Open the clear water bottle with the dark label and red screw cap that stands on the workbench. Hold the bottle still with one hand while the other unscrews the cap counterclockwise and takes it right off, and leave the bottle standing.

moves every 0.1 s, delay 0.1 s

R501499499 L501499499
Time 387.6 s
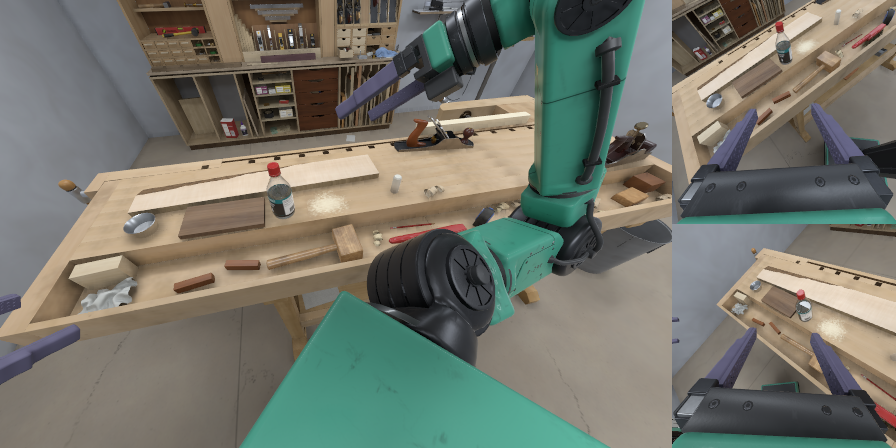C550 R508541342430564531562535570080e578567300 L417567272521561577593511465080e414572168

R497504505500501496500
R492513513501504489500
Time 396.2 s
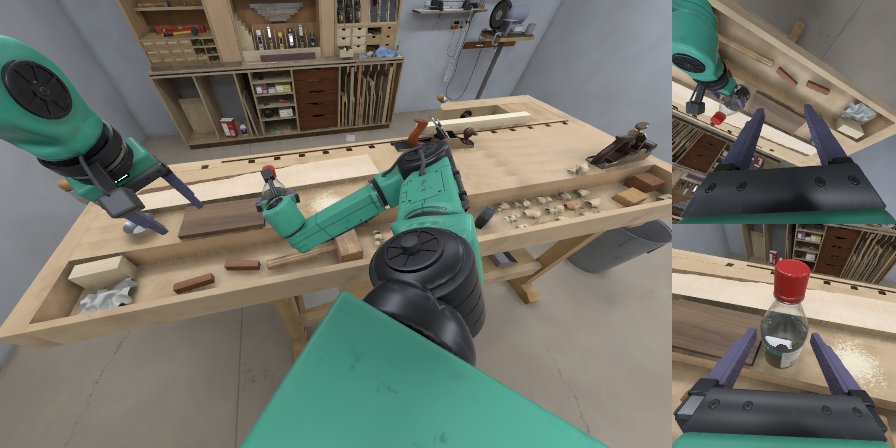C550 R454618378468550581593500537080e543563333 L432575317497595530432520430058e424543232

R495514513
R497509508
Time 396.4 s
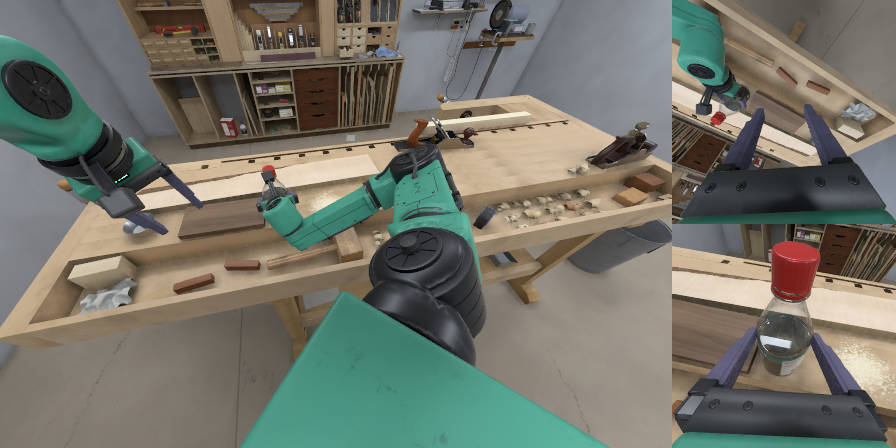C550 R452623382469550581593500536080e540565333 L432575317497595530432520430058e424543232

R498505504e495501501
R499502501501499500460e496500501
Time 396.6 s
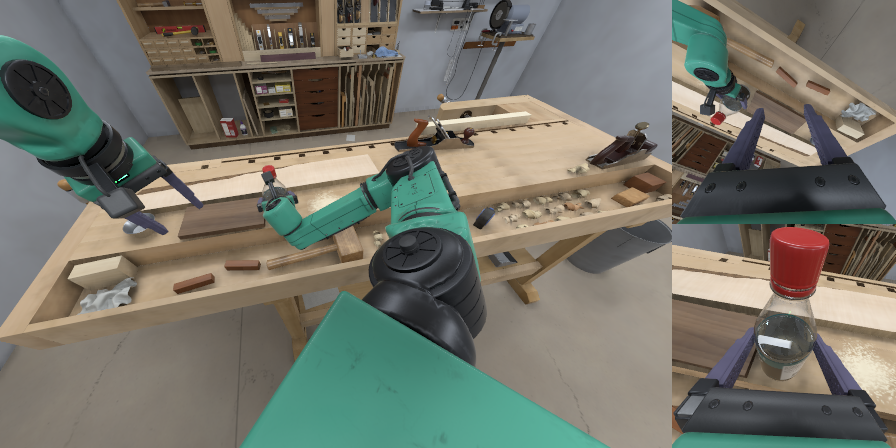C550 R452625384469550581593500536080e538566334 L432575317497595530432520430058e424543232

R500500500501499500460e497499501
R500500499500500500460
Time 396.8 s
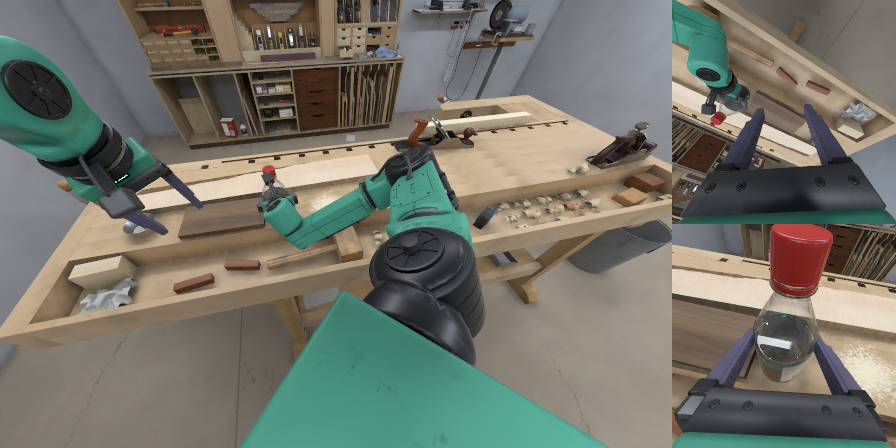C550 R451625385469550581593499537080e537566334 L432575317497595530432520430058e424543232

R500499499500500500460
R500499499500500500490
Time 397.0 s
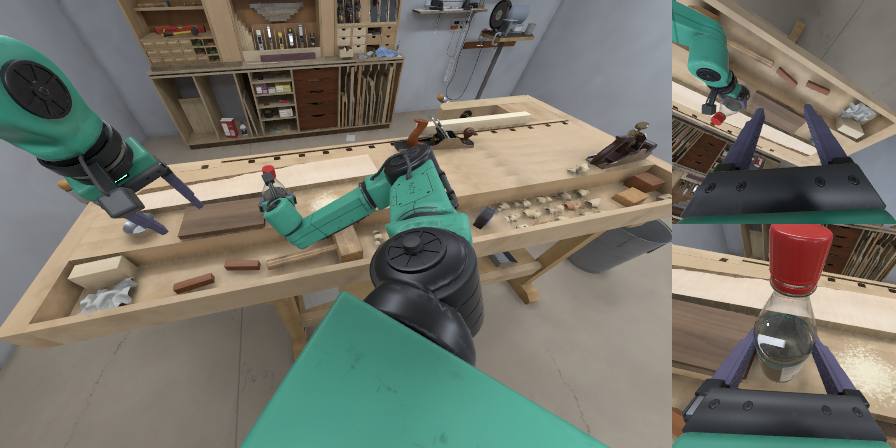C550 R451625385469550581593500536072e537565334 L432575317497595530432520430058e424543232

R500499499500500500490
R500499499500500500490
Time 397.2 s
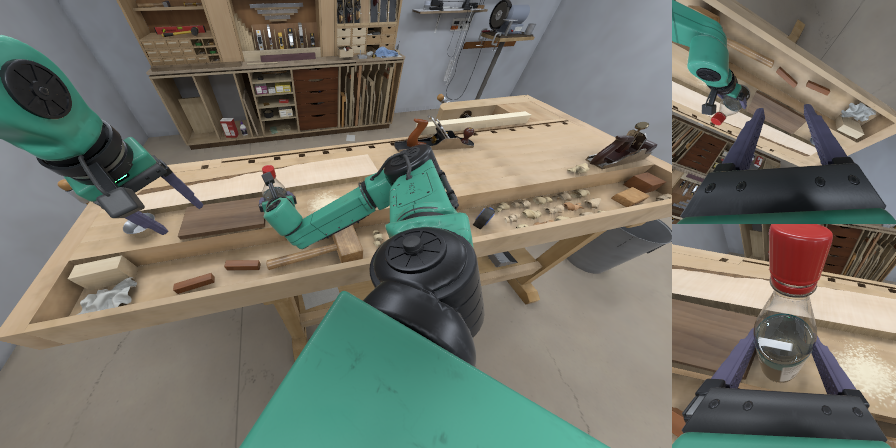C550 R451625385469550581593500536072e537565334 L432575317497595530432520430058e424543232

hold
hold
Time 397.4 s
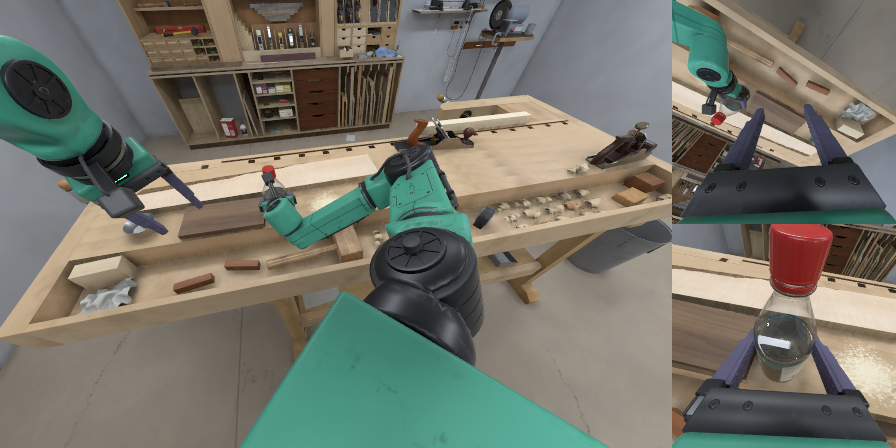C550 R451625385469550581593499536072e537566334 L432575317497595530432520430058e424543232

hold
R500493498 L500500498500501501500
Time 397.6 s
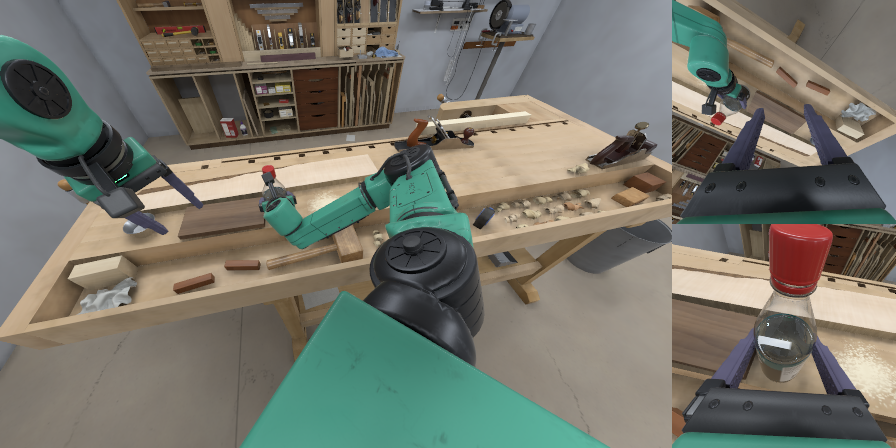C550 R451625385469550581593499536072e537566334 L432575317497595530432520430058e424543232

R499486496500499500500 L500500499499502501500
R495477489501496501500 L501500499499503501500
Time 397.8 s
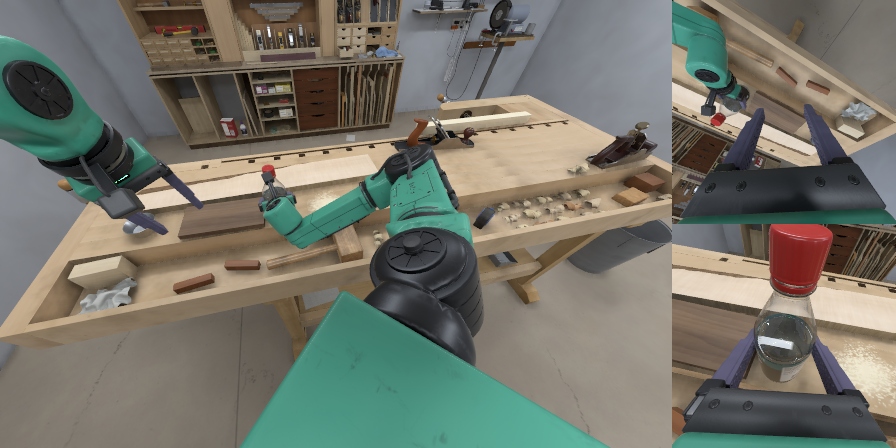C550 R451624384469550581593500537072e538565334 L432575317496595530431519430058e424543232

R492473479503493501500 L502500497499504502500
R486475467505488501500 L501501497499504502500
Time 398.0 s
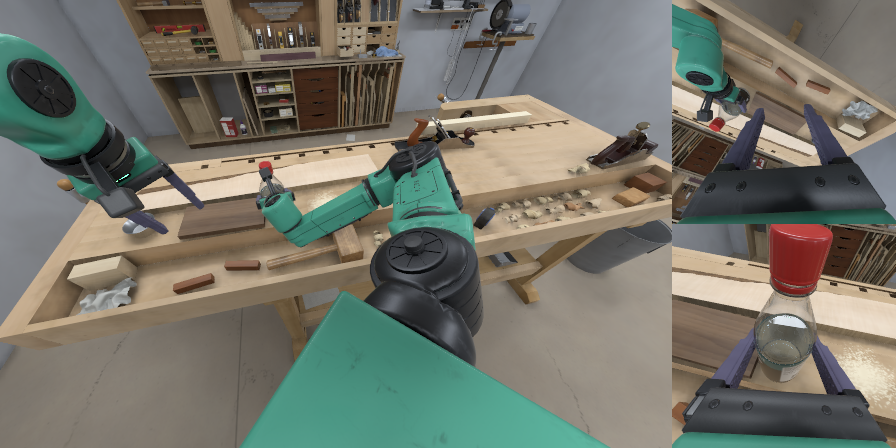C550 R450619381465549580592500540072e539564333 L432575317496596529429518432058e425543232

R480481457506483501500 L500501497499504502500
R478488453506481501500 L500501498499505502500
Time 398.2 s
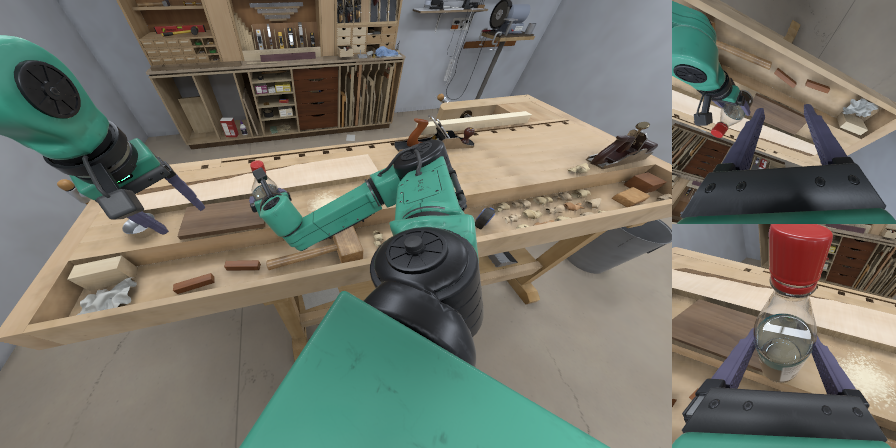C550 R446615374457546577587499549072e541563333 L432575317496596528427516434058e425543232

R477493452506481500500 L501501499499505502500
R477497451507481500500 L501501499498504502500
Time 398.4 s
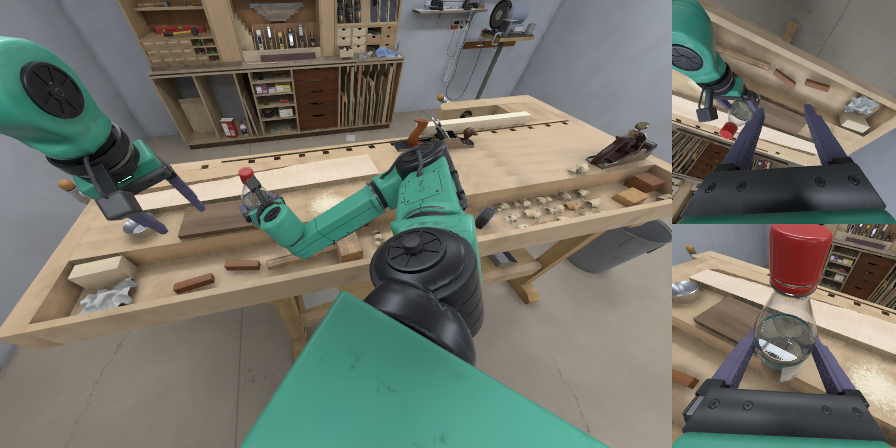C550 R442613364446543573579497561072e542563333 L432576317495596527424514437058e425542233

R477498450507481500500 L500500498498504502500
R478499450506481499500 L500500498499504502500
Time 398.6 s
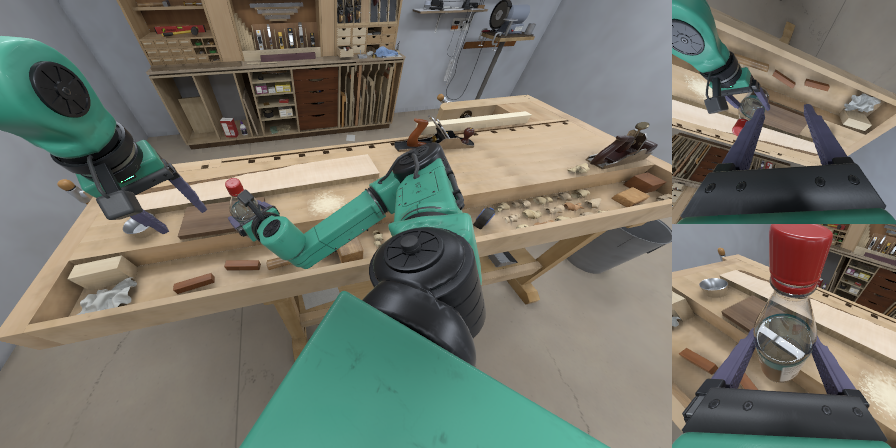C550 R437613354436539566570493571072e541564333 L432576317495597525422512439058e426542234

R479500450506481498500 L501500498499504502500
R481500455506483499500e488505502 L501500497499504502500
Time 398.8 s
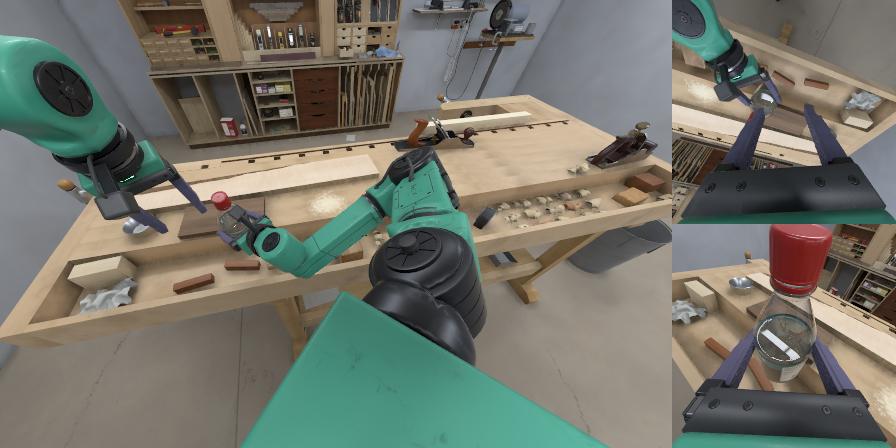C550 R432613343428537558559489580072e539566333 L432576317494597525420510441058e427542234

R485500463505486499500 L501499497499503502500
R489499473504490499500 L500499498499503501500
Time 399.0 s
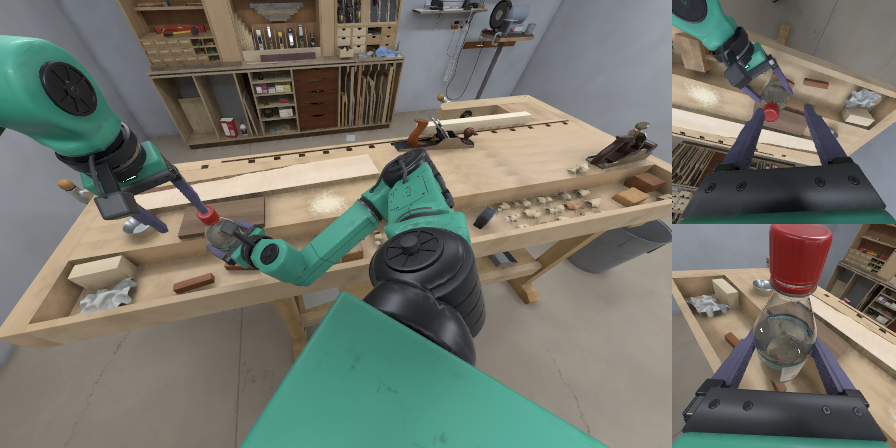C550 R428613334421535551549485586072e537567334 L432576317494597524418509443058e427541235

R493500481503493499500 L500499498499502501500
R497499490
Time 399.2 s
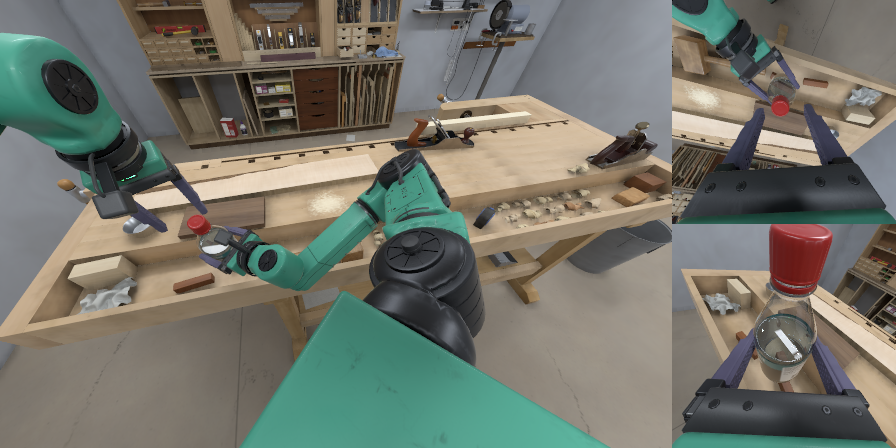C550 R426613329419535546543482589072e535568334 L432576317494597523417508445058e428541235

L501499498
hold
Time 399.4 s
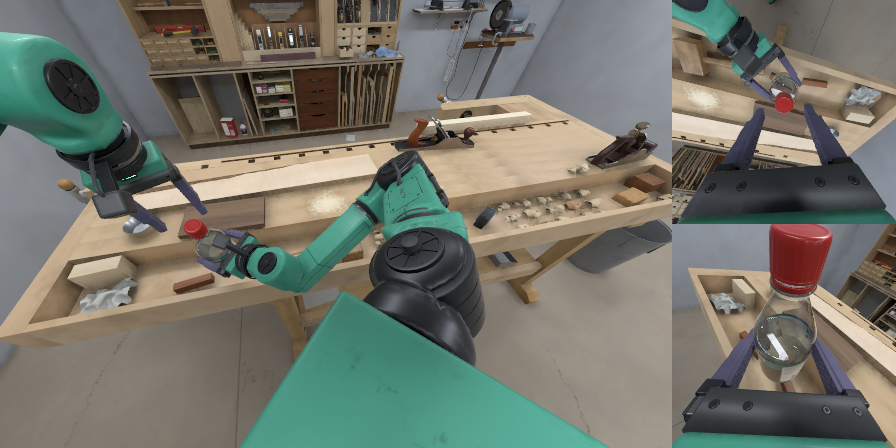C550 R425613328418535545541481589072e534569334 L432576317493597523417507445058e428541235

hold
R500498498
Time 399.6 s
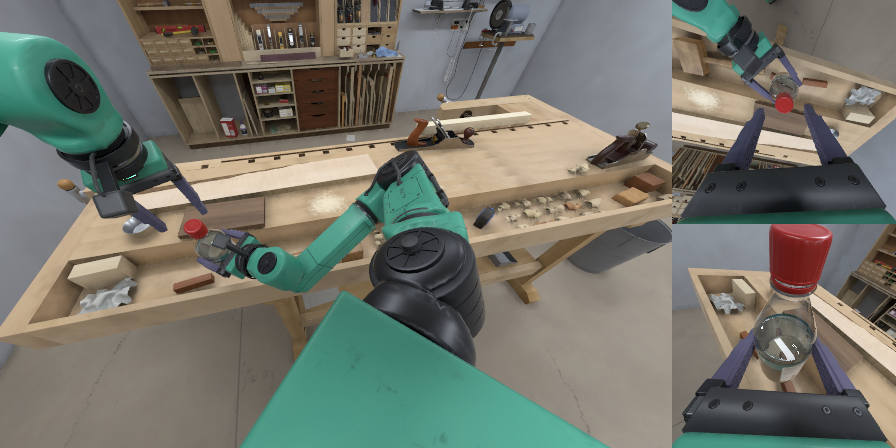C550 R425613328418535545541482589072e534569334 L432576317493597523417507445058e428541235

hold
L501499497
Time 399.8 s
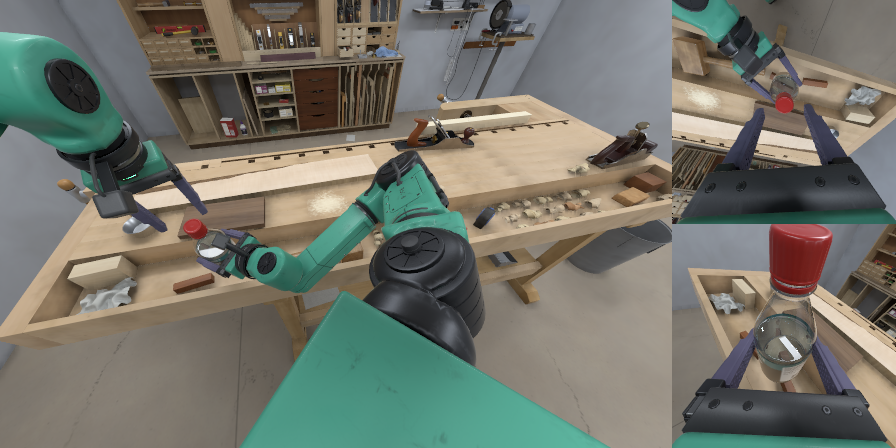C550 R425613328418535545541482589072e534569334 L432576317493597523417507445058e428541235

L501499496
L501499496
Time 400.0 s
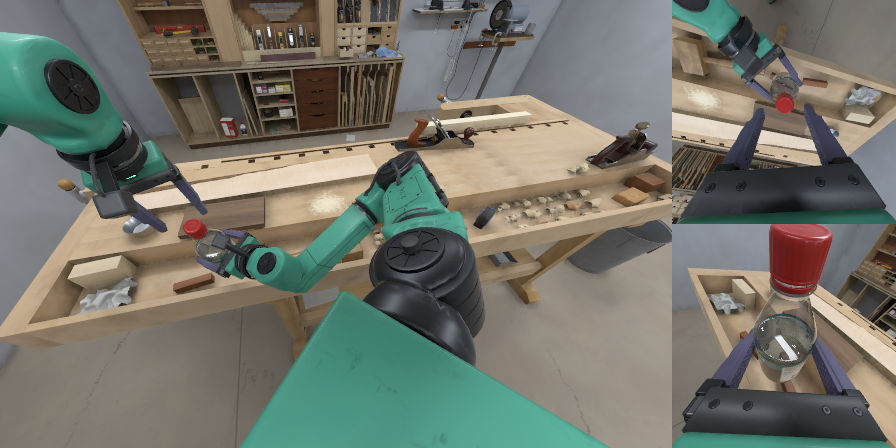C550 R425613328418535545541482589072e534569334 L432576317493597523417507445058e428541235

hold
hold
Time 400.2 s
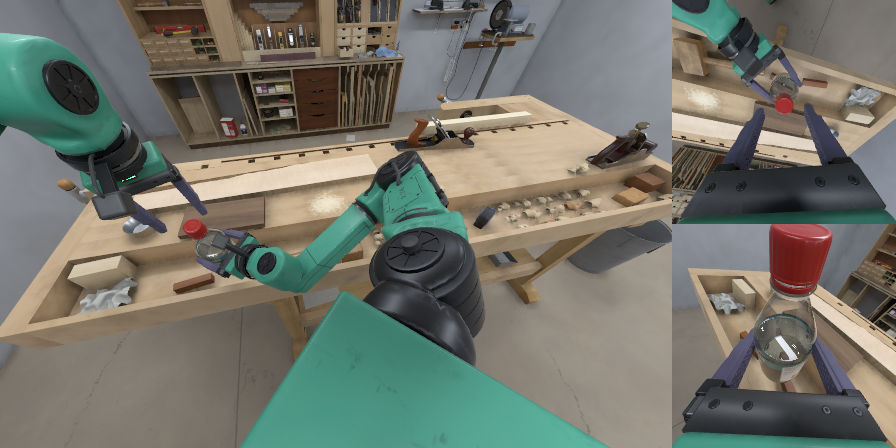C550 R425613328418535545541482589072e534569334 L432576317493597523417507445058e428541235

L499506502
L497514506
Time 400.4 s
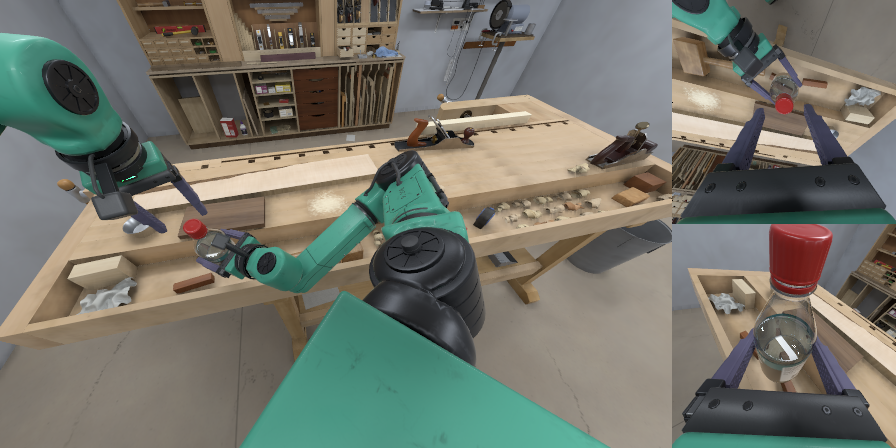C550 R425613328418535545541482589072e534569334 L432577317493597523417507445058e428541235

L497520506
L498521505
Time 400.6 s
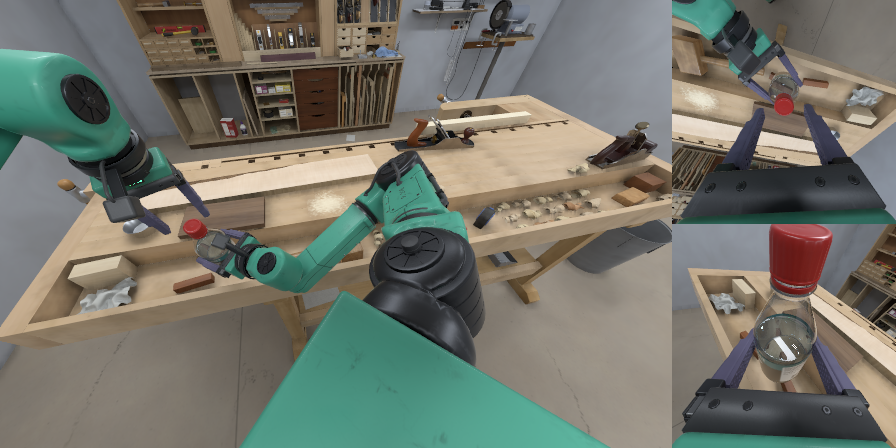C550 R425613328418535545541482589072e534569334 L431581319493597523417507445058e428542236

L499517502
L500510500501500500460
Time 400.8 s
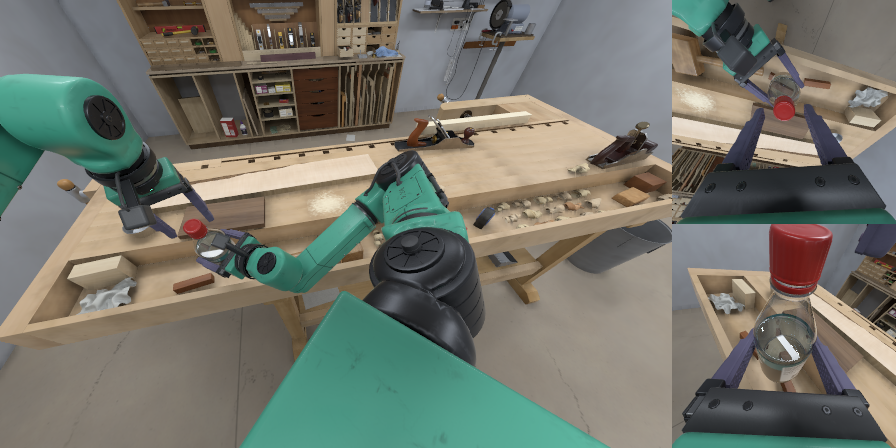C550 R425613328418535545541482589072e534569334 L431585320493597523417507445058e429545236

L500505499501500500460
L500502499500500500460
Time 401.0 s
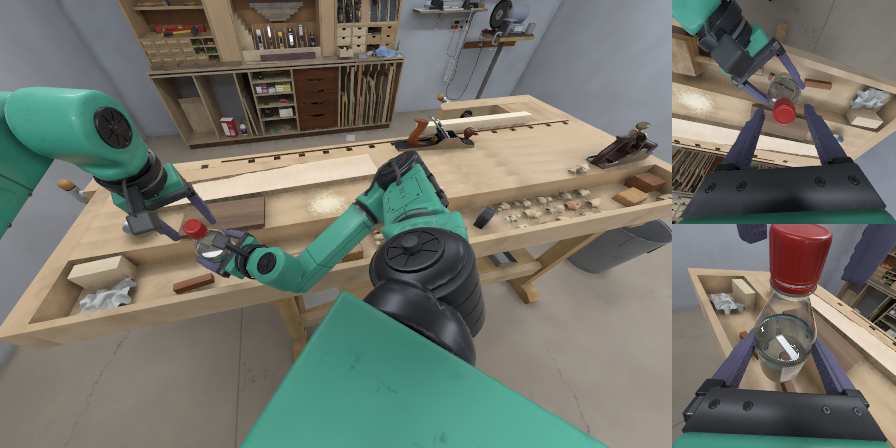C550 R425613328418535545541482589072e534569334 L431587320493597523417507445058e428546236

L501501498500500500460
L501500498500500500490
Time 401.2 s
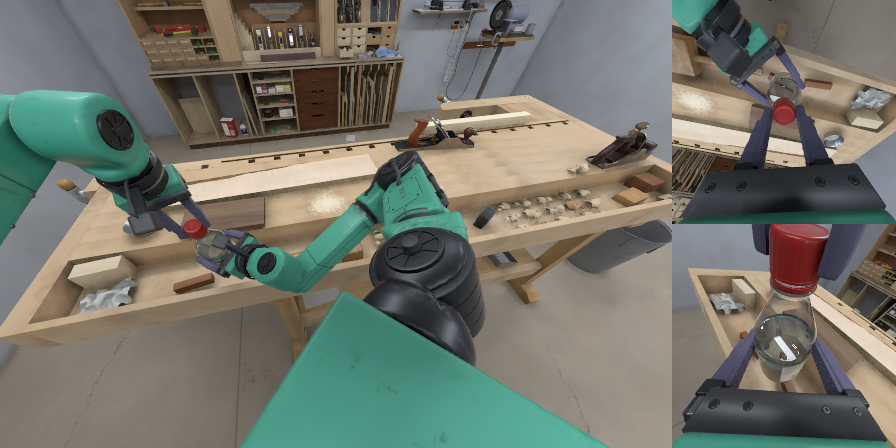C550 R425613328418535545541482589072e534569334 L430588321493597523417507445033e429546237

L501499498500500500490
L500499498500500500490
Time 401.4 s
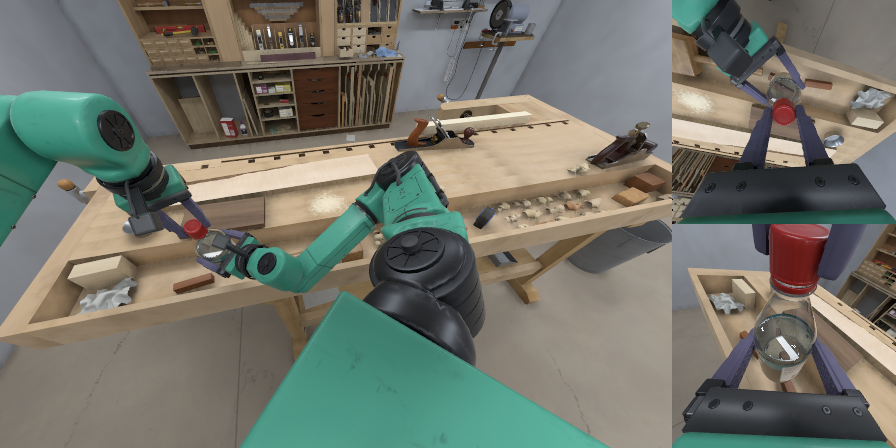C550 R425613328418535545541482589072e534569334 L430588321493597523417507445033e428546236

hold
L501499497
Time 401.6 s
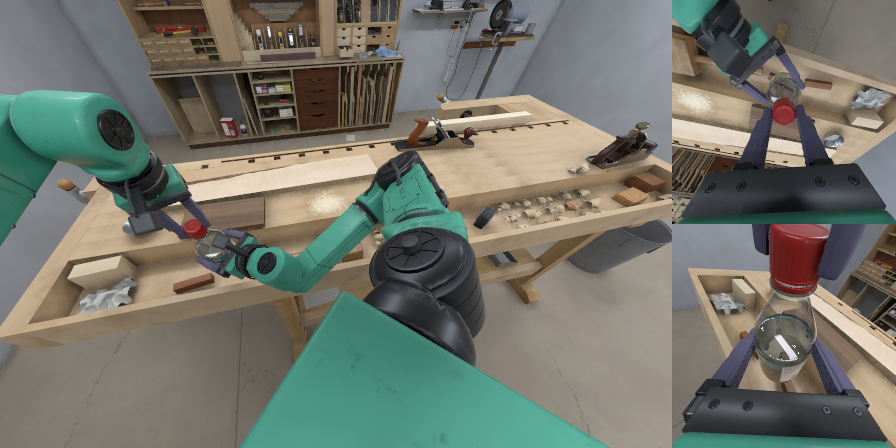C550 R425613328418535545541482589072e534569334 L430588321493597523417507445033e429546236

hold
hold
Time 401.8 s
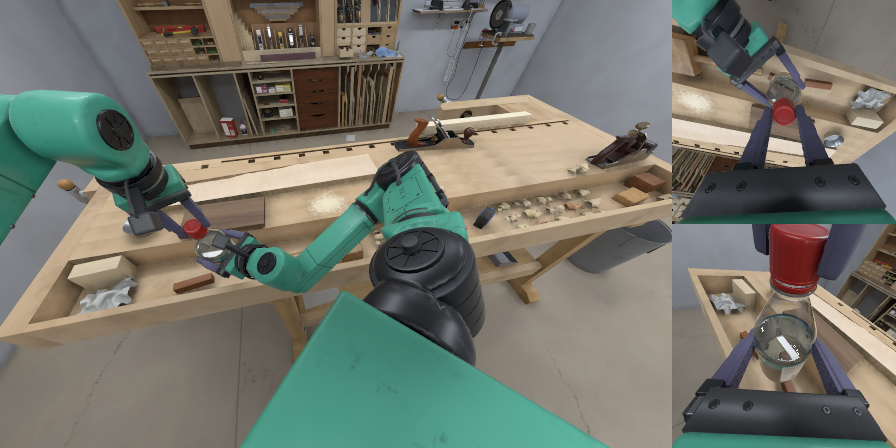C550 R425613328418535545541482589072e534569334 L430588321493597523417507445033e428546236

hold
L501499498501492498500
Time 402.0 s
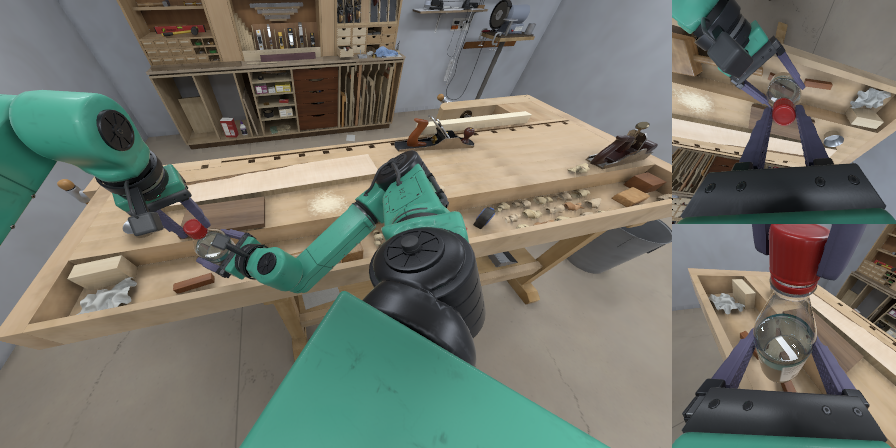C550 R425613328418535545541482589072e534569334 L430588321493597523417507445033e428546236

L501499498502481495500
L501499498503469492500
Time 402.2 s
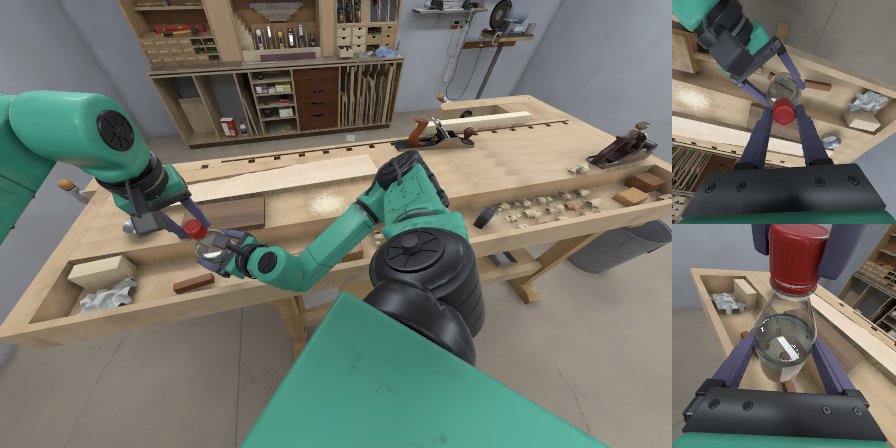C550 R425613328417535544540481590071e535568334 L430588320493597523421509440033e428546236

L501499498503460490500
L501499498504452488500
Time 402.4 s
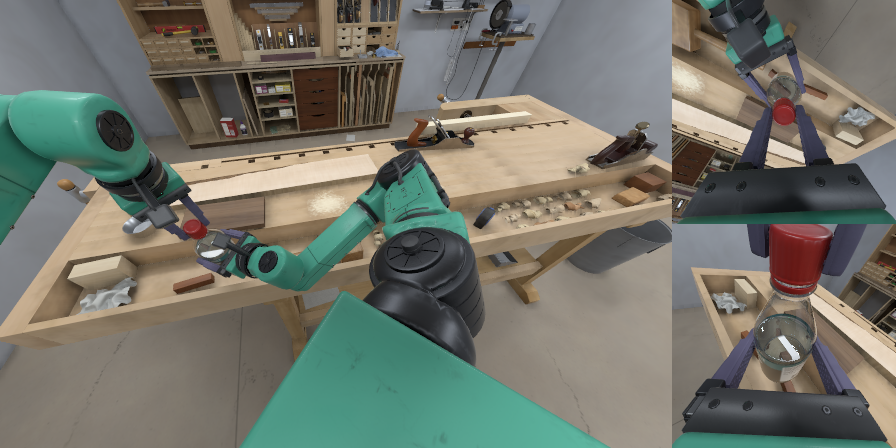C550 R425613328417535544540481590071e535568334 L430588320493597523439514422033e428546236

L501499498504448488500
R501498498500500500500 L500499498504447487500
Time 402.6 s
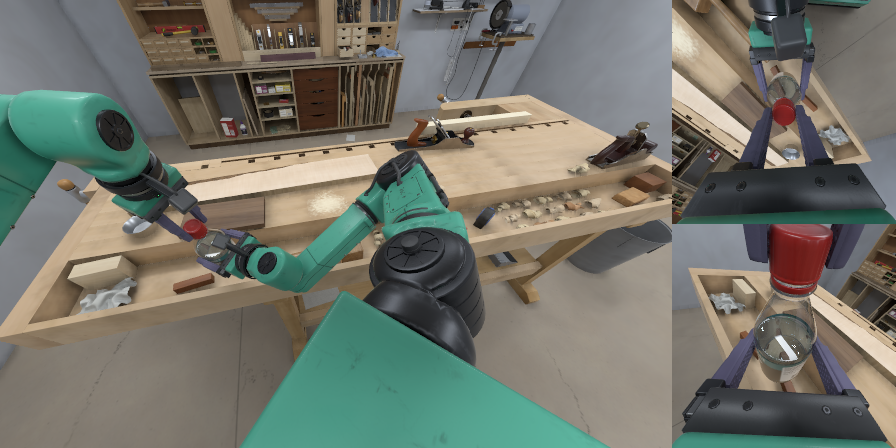C550 R425613328418535545541481589071e534569334 L430588321493597523472521406033e428546236

L501499498504447487500
L501498498504447488500
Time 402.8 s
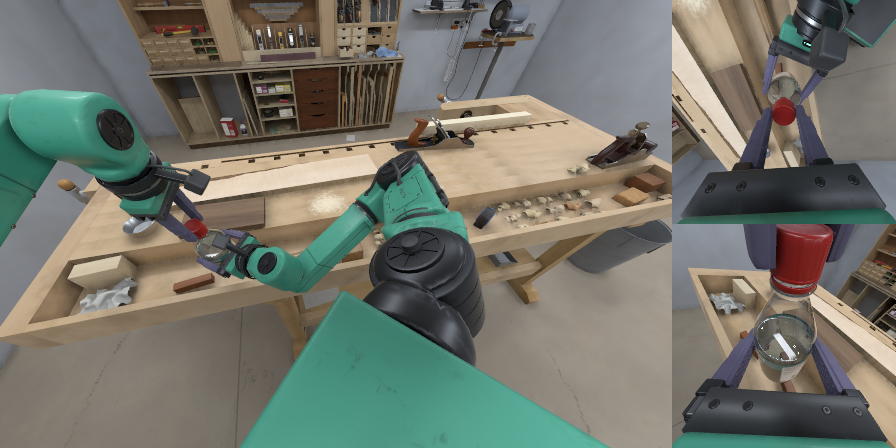C550 R425613328418535545541481589071e534569334 L431588321493597523513524404033e429546236

L501498498504447488500
L500499498504447487500
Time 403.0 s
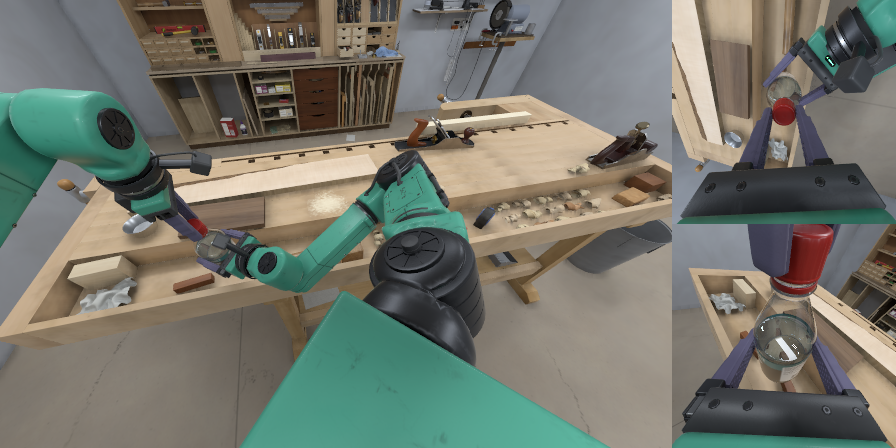C550 R425613328418535545541482589071e534568334 L431587321493597523550523417033e429546237

L500499498504447488500e502505502
L500499497504447488500
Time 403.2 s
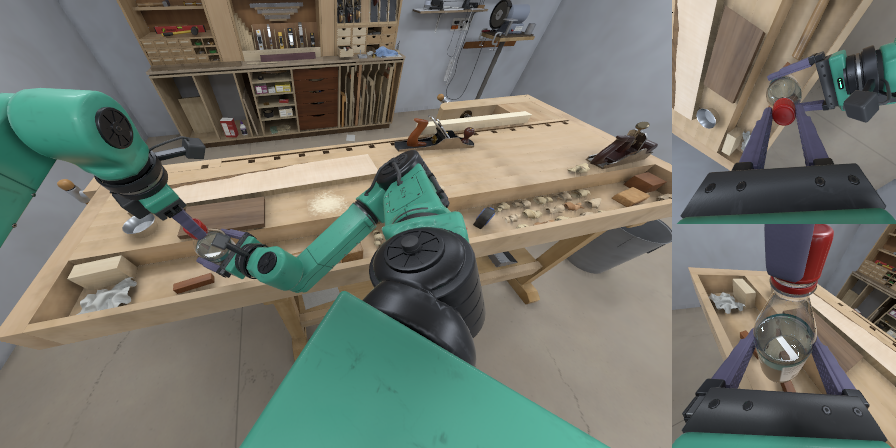C550 R425613328418535545541481589072e534569334 L430588321494597523581518444033e429547237

L501499497504447488500
L501499498504447488500
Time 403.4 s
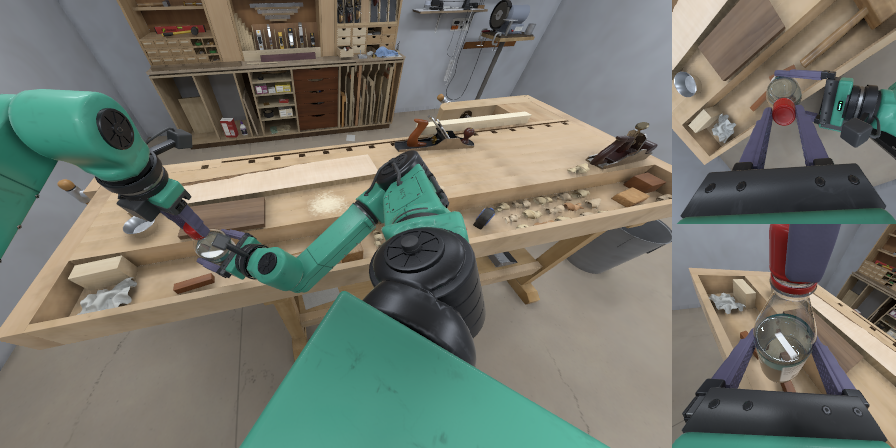C550 R425614328418535545541481589072e534569334 L431588320493597523597511480033e429548237

L501499498504447488500
L500499498504447488500
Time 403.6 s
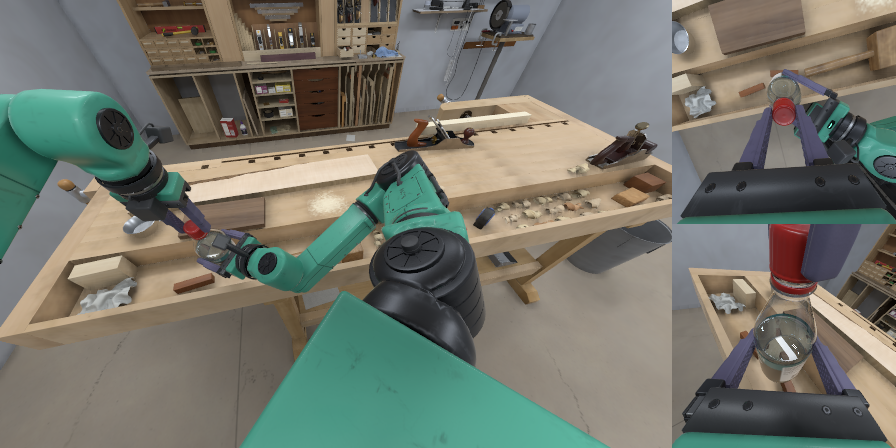C550 R425614328418535545541481589072e534569334 L431588320493597523598502519033e429548237

L500499498504447488500
L500499497504447488500
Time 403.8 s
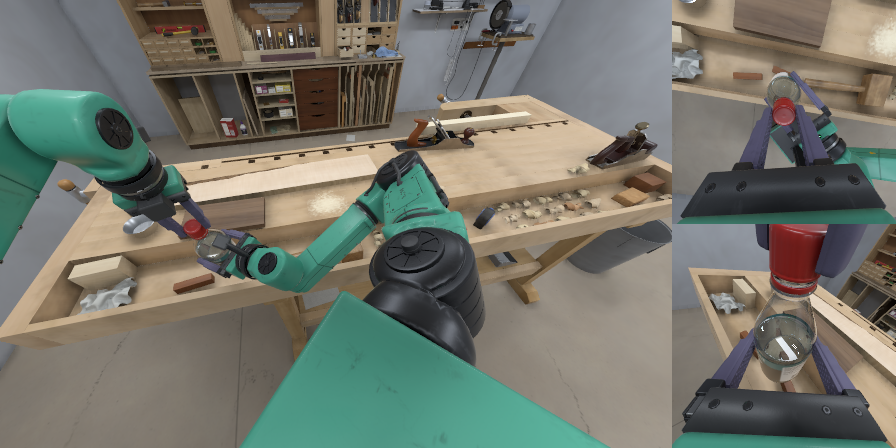C550 R425614328418535545541481589072e534569334 L431588320494597523583493555033e429549237

L501499497504447488500
L501499497504447488500
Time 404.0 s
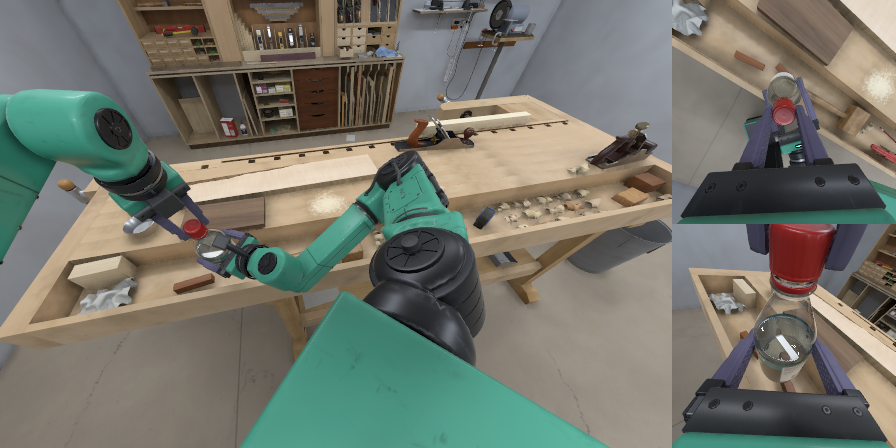C550 R425614328418535545541481589072e534569334 L431588320494597523555484582033e429549237

L501499498503447488500
L501499498503447488500
